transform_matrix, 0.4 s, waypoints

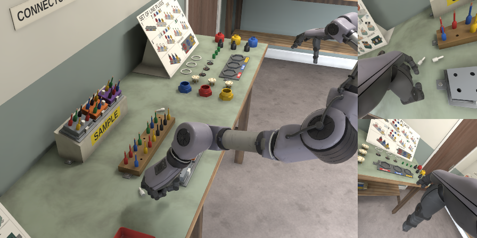R 514 -233 142, 23 0 -97, 97 -10 23, 96, tips 15 -12 123, 26 105 124, 5 106 125, -16 106 122, -40 102 103. L 352 648 24, -3 -14 -99, -52 -84 14, 11, tips 16 -28 108, 23 -65 109, 5 -44 74, -11 -40 66, -27 -38 60. Base. Camera -255 1095 786, 64 -53 -56, -64 -77 0
right matrix: 0.093 0.969 0.229 0.514 0.995 -0.096 0.002 -0.233 0.024 0.227 -0.973 0.142; gripper: 0.096; thumb: 0.015 -0.012 0.123; index: 0.026 0.105 0.124; middle: 0.005 0.106 0.125; ring: -0.016 0.106 0.122; little: -0.040 0.102 0.103
left matrix: 0.851 -0.524 -0.029 0.352 -0.523 -0.840 -0.143 0.648 0.051 0.137 -0.989 0.024; gripper: 0.011; thumb: 0.016 -0.028 0.108; index: 0.023 -0.065 0.109; middle: 0.005 -0.044 0.074; ring: -0.011 -0.040 0.066; little: -0.027 -0.038 0.060
base: 0.000 0.000 0.000

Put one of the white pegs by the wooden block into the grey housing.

right matrix: 0.093 0.969 0.229 0.514 0.995 -0.096 0.002 -0.233 0.024 0.227 -0.974 0.142
left matrix: 0.931 -0.202 0.305 0.380 -0.171 -0.977 -0.127 0.671 0.324 0.066 -0.944 0.027; thumb: 0.015 -0.028 0.109; index: 0.022 -0.065 0.110; middle: 0.005 -0.044 0.075
